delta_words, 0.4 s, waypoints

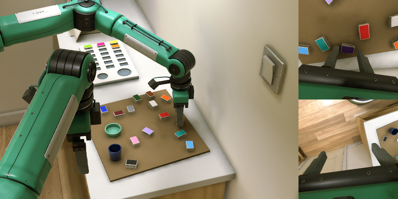R -150 647 650, 0 100 0, -12 0 99, 110. L 95 926 1091, 1 100 0, -1 0 100, 45. Camera 974, -1 62 79, 100 1 0

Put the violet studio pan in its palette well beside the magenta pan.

R right 0 tipaway 0 L right 4 down 20 tipaway 0
